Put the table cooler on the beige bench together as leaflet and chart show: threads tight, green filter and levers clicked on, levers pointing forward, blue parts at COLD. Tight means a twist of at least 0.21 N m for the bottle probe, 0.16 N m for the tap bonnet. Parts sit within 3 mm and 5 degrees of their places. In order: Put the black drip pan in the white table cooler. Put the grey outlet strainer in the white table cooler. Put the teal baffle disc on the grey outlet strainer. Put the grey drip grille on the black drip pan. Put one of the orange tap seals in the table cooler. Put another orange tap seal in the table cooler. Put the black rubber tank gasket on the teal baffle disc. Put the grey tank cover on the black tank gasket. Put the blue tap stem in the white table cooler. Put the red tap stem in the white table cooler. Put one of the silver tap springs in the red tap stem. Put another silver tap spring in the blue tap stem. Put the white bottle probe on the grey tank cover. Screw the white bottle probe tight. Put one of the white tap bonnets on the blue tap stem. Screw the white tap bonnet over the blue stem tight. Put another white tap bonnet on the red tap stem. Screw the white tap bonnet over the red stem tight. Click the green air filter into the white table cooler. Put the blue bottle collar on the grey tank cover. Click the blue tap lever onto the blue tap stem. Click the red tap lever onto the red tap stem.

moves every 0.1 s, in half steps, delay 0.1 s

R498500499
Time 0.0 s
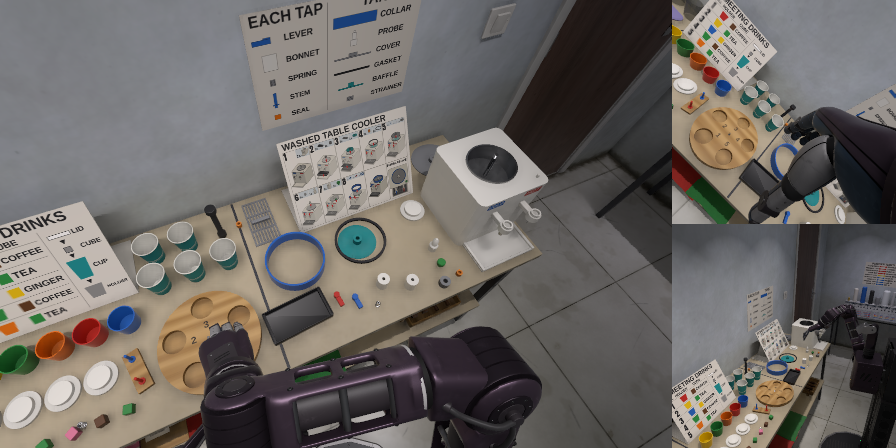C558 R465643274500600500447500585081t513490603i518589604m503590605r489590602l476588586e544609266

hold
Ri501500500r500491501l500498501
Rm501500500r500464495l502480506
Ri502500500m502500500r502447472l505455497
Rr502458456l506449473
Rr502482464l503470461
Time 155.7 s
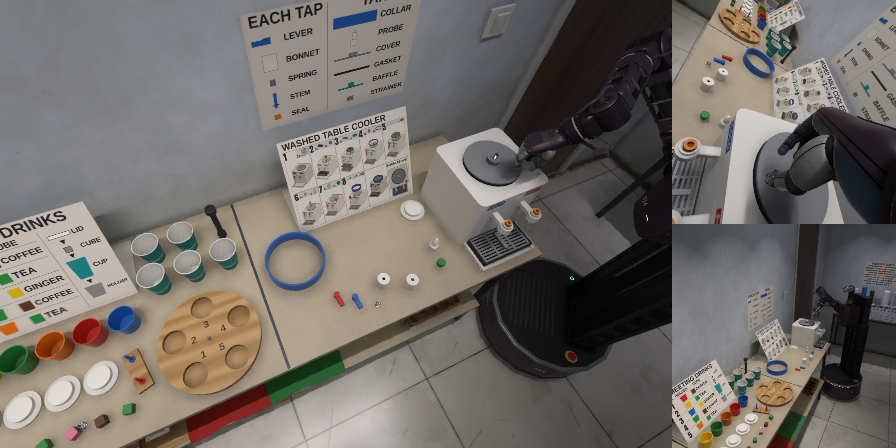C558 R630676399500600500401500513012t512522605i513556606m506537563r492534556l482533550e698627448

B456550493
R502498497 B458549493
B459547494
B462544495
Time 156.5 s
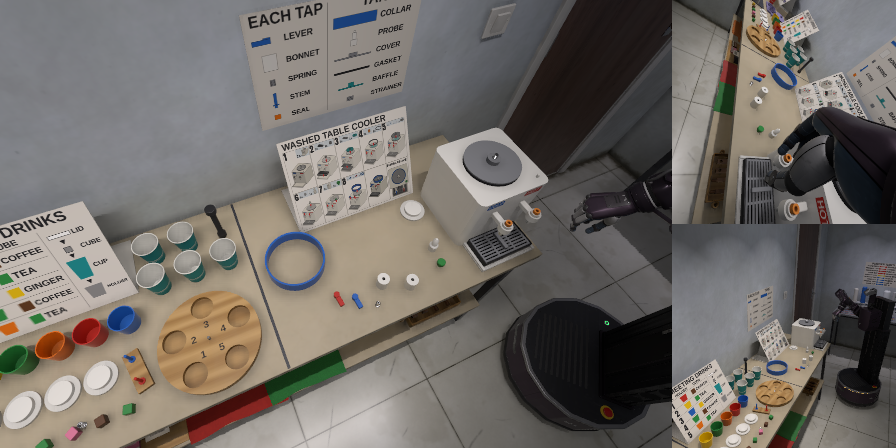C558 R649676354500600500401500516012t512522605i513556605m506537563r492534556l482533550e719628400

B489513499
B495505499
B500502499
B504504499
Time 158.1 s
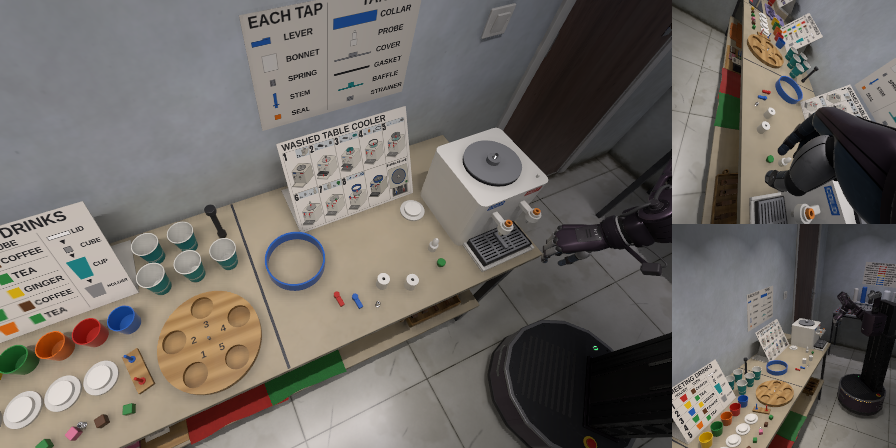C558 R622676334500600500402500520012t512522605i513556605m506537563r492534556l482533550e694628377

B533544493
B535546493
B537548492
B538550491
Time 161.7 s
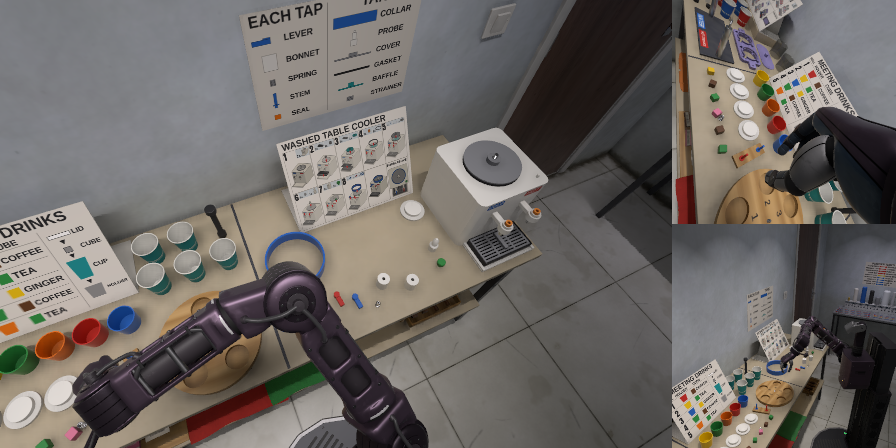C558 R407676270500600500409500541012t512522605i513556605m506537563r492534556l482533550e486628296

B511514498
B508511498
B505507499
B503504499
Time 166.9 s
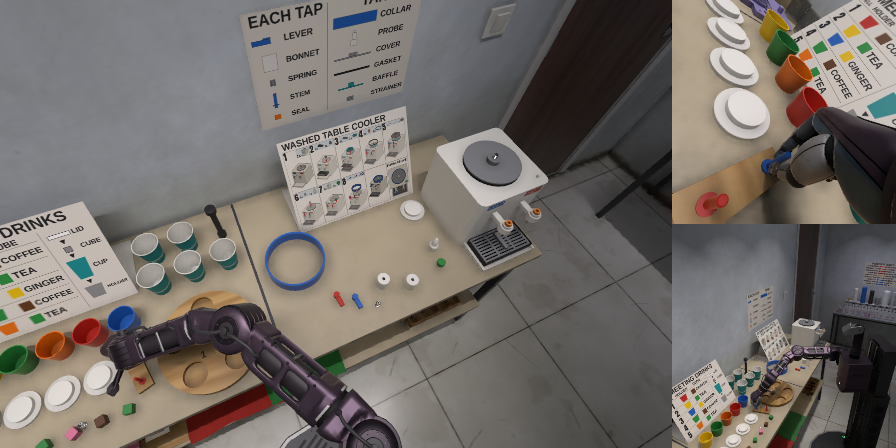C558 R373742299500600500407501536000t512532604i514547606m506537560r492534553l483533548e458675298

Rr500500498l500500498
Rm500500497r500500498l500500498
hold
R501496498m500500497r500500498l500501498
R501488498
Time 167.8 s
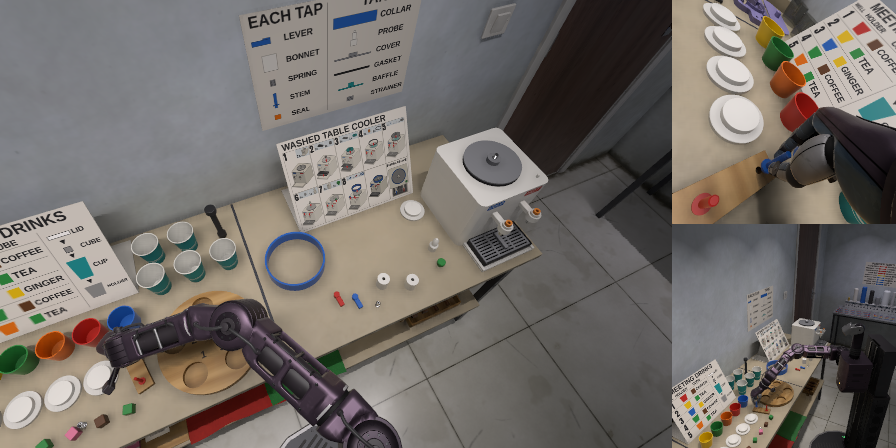C558 R374736299500600500407500537000t513532604i514547606m506537554r492534548l482534544e459672299

R584458542500498500500m500501499r500501499l500501499e575446563
R603468553e593454569
R609472555e600464564
R608474553e606470556
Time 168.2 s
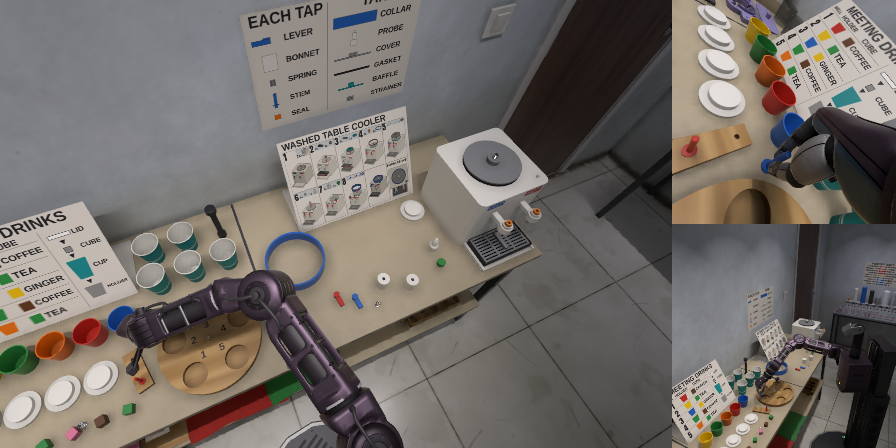C558 R390727308500600500407500536000t513532604i514547606m506538553r492535548l482535543e473662310

R608474553498498499500e609476548
R608476553e611482539
R607476554
R607476554500498497500
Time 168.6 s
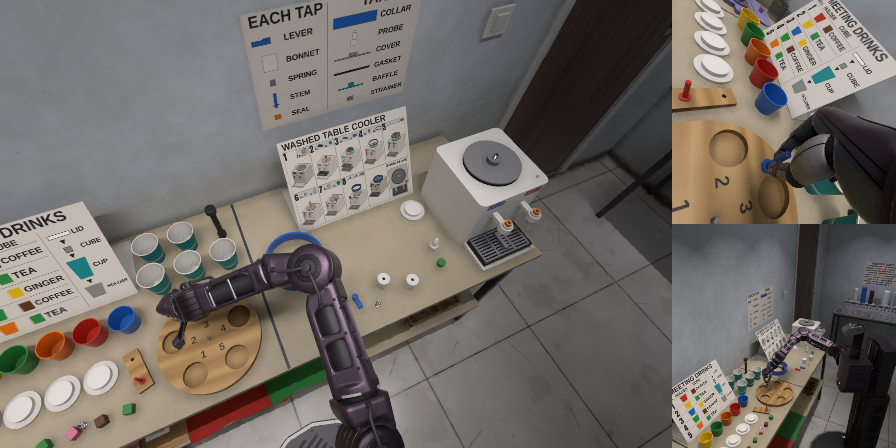C558 R412722319499600500406500535000t513532604i514547606m506538553r492535548l482535543e495657320

R599476548e613514521
R565486530e576518513
R527494511
R503500500
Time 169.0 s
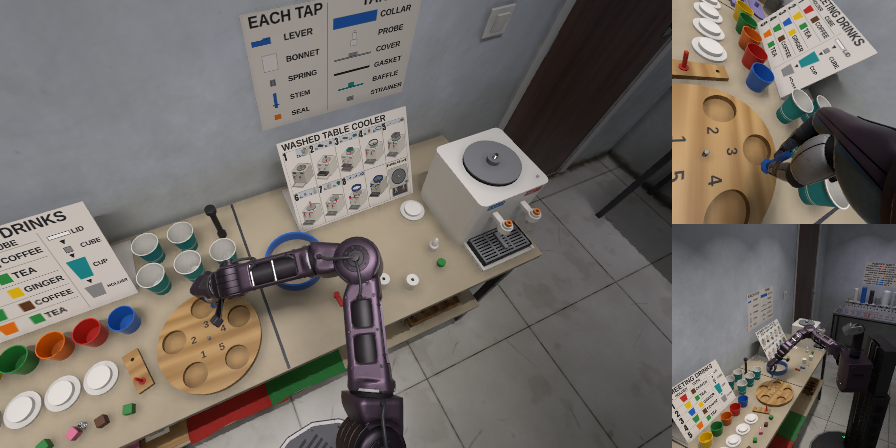C558 R428718327500600499406500534000t513532604i514547606m506538553r492535548l482535543e515658324

hold
hold
hold
hold
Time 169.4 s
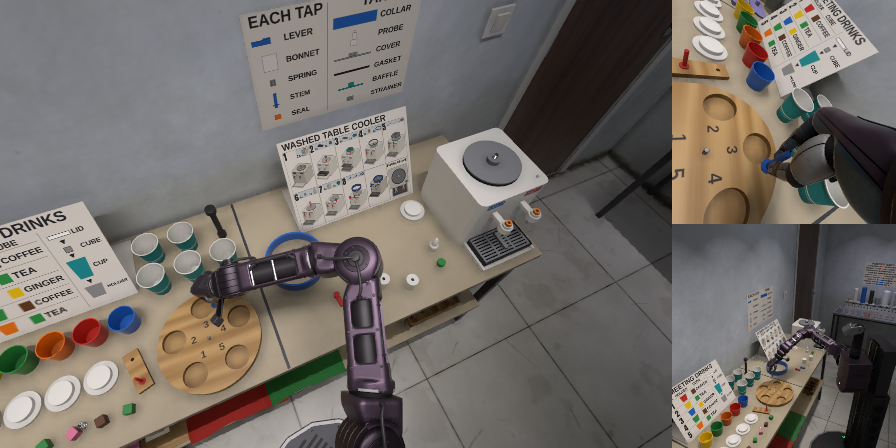C558 R428718327500600499406501534000t513532604i514547606m506538553r492535548l482535543e516658324

B497496495
B491488487
B483479479
B476472471
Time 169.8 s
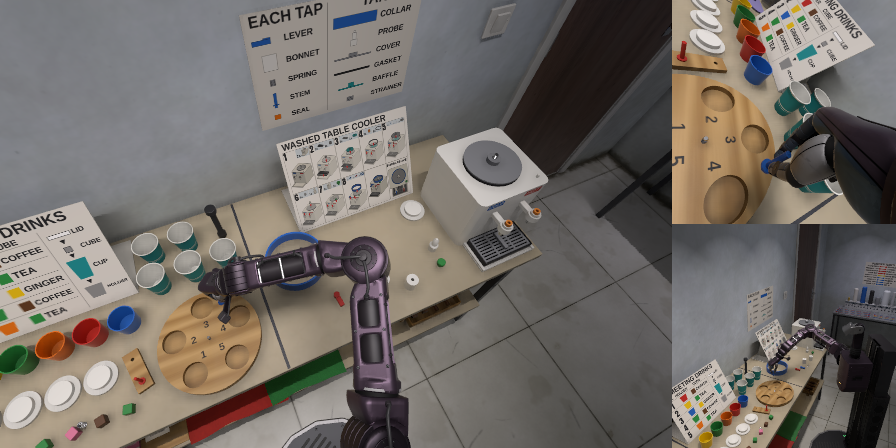C558 R435719330501600499407501537000t513532604i514547606m506538553r492535548l482535543e521658325

B471465463
B466459457
B462456453
B459453449
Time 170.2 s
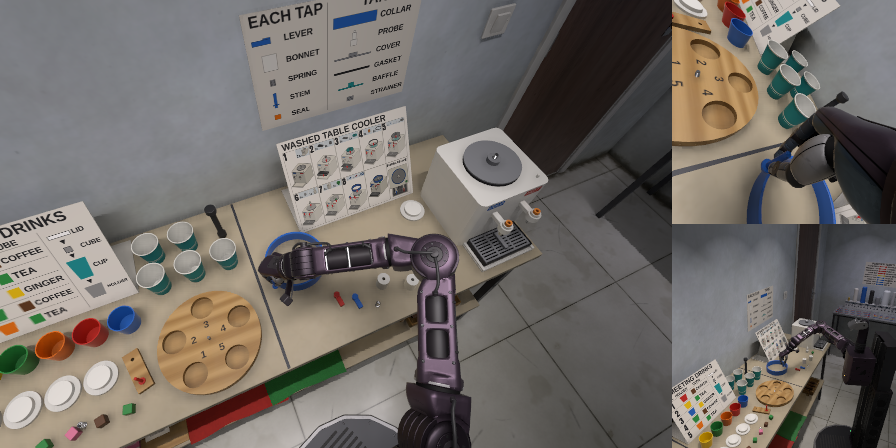C558 R472719342500600499412501548000t513532604i514547606m506538553r492535548l482535543e553658326

R501496496502500501500 B458451447
B457450446
B458451448
B461454450
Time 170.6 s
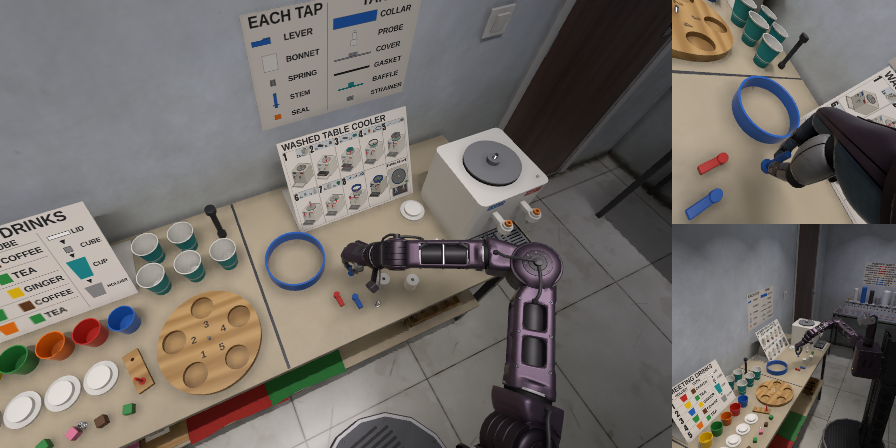C558 R523718350500600500421500561000t513532604i514547606m506538553r492535548l482535543e599658321

B464458454
B468462460
B474469468
B480476474
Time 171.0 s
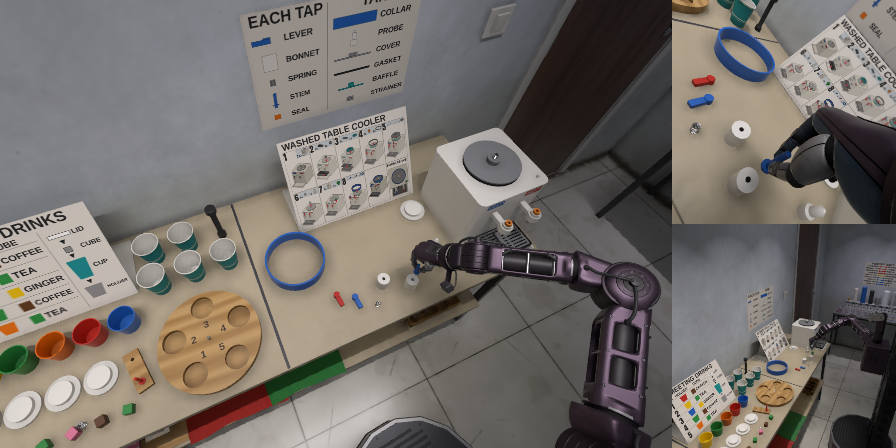C558 R565718350500600500430500571000t513532604i514547606m506538553r492535548l482535543e639658311

B487484483
B494492492
hold
hold
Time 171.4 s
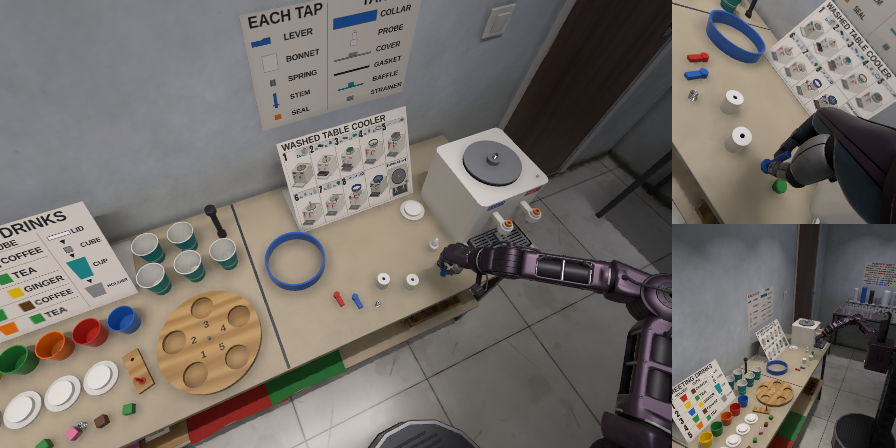C558 R579718349499600500433500574000t513532604i514547606m506538553r492535548l482535543e654658306

hold
hold
hold
hold
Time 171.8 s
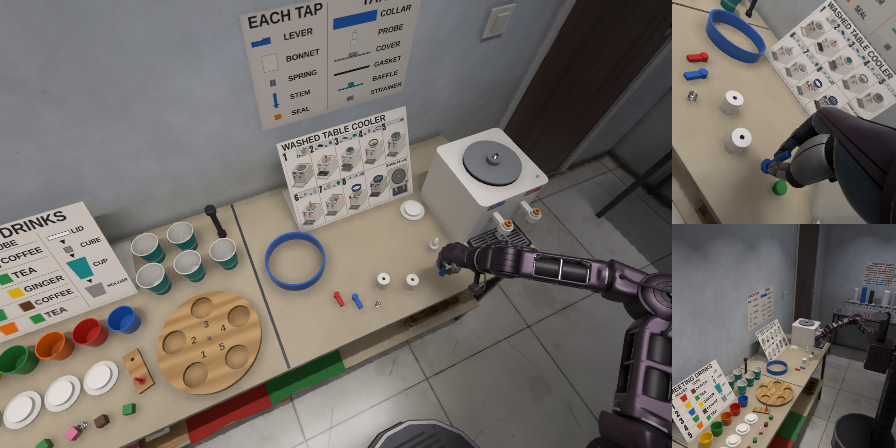C558 R579718349500600500433500574000t513532604i514547606m506538553r492535548l482535543e654658306

hold
R529468517
R563436536
R580420544
R579420545
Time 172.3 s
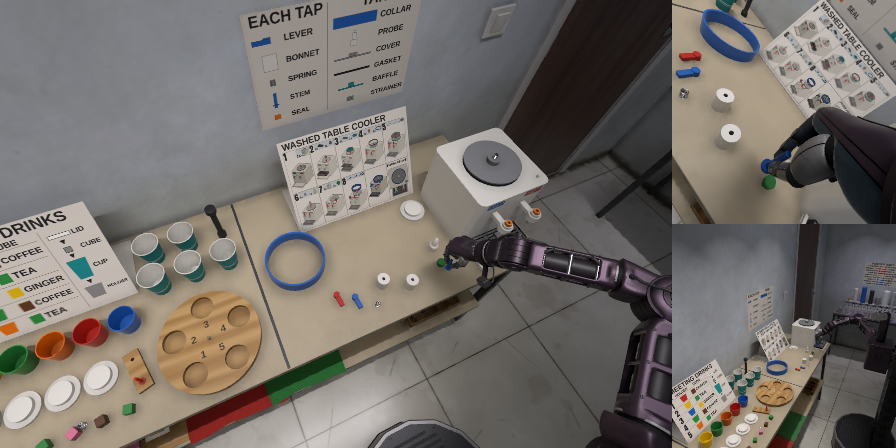C558 R584712353500600500433500574000t513532604i514547606m506538553r492535548l482535543e658658303

R578418547
R578418547
R578420547e508484489
R579420545e499480494
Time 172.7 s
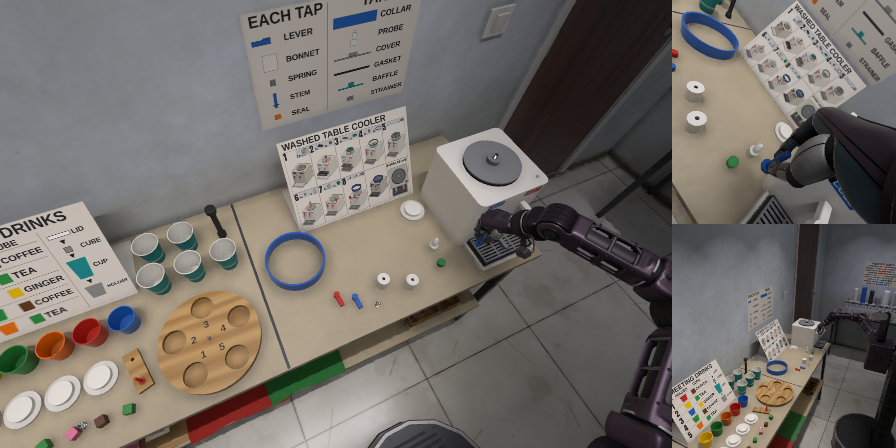C558 R601696363499600500433500574000t513532604i514547606m506538553r492535548l482535543e664657299

R579422545e490480500
R580428546
R584448552500500500500
R581478549500500503500
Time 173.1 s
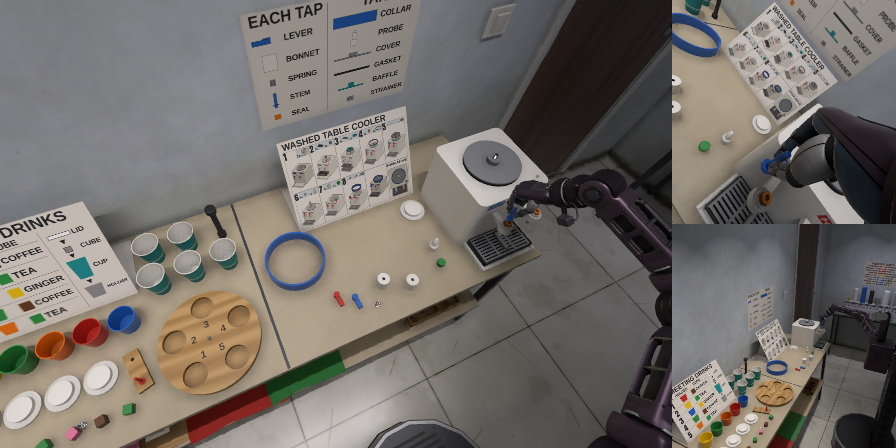C558 R618681373499600499433500574000t513532604i514547606m506538553r492535548l482535543e663653299

R554534531502500504500
R526580512501500506500
R507590500
R500568497e519526495
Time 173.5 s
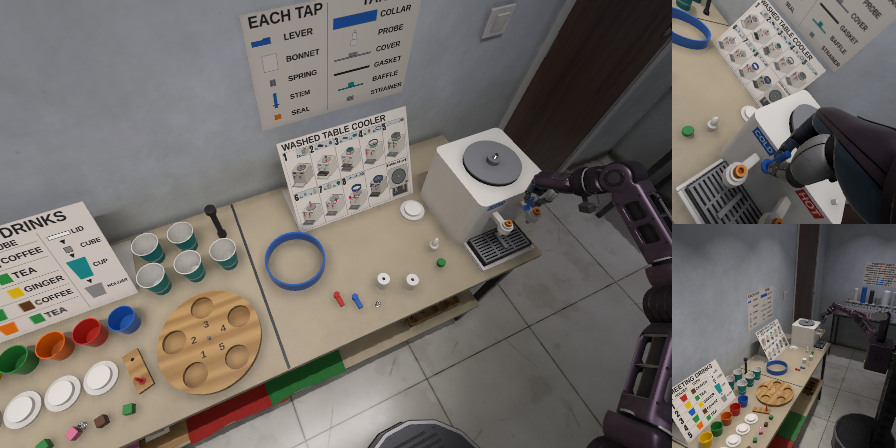C558 R629685380496600499432498574000t513532604i514547606m506538553r492535548l482535543e662657301

R497538498
hold
hold
hold
